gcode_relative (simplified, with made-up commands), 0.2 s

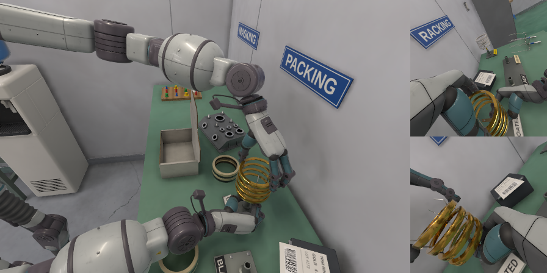R 923 49 870, 45 86 -25, 85 -49 -17, 6, tips 21 47 153, 29 68 155, 6 79 154. L 927 52 996, 0 0 -100, -62 78 0, 100, tips 21 1 154, 30 -120 155, 5 -119 155. Base. Camera 776 -308 1400, 0 78 -62, 100 2 2

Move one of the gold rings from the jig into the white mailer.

T1 G91 G1 X0.0 Y0.0 Z0.0 A0.0 B0.0 C0.0 S0.0
T2 G91 G1 X-1.1 Y0.8 Z1.0 A0.0 B0.0 C0.0 S85.4
